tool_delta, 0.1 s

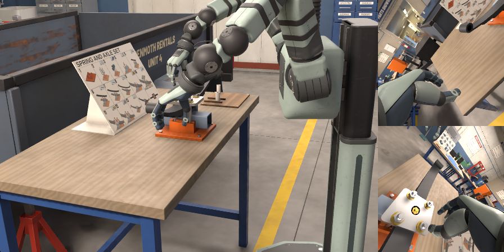R -52 408 1610, -3 100 -3, -66 -4 -75, 17, tips 13 19 105, 13 60 105, 5 37 63, -9 34 56. L -50 390 1097, 0 100 0, 94 0 -34, 40, tips 37 -22 103, 17 -75 105, 6 -75 107, -11 -74 102. Base. Camera 1388, -1 34 94, 100 3 0

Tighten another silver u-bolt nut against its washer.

R514529502500502462500t501500499i500500500m500500500r500500500 L500500500500500500499t500500500i500501500m500501500r500499500 B500500500
